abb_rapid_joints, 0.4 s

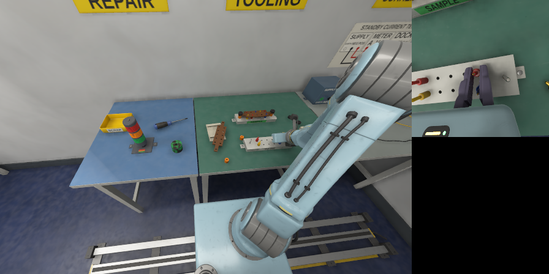R joints 42 23 -3 135 96 35 26, 433 -249 43, 65 0 -76, 1 -100 0, 12. Torso joints 352. Base. Camera 16 177 586, 64 -6 -77, -10 -100 0
MoveAbsJ [42.5,22.7,-3.3,134.8,96.4,35.1,25.8], vmax, fine, tool0;
g_MoveTo 11.6;
Set_torso [352.4];
Set_base [0.0,0.0,0.0];

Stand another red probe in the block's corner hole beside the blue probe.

MoveAbsJ [43.8,23.4,-1.7,135.0,98.1,34.7,24.0], vmax, fine, tool0;
g_MoveTo 2.1;
Set_base [-0.1,-0.2,0.0];
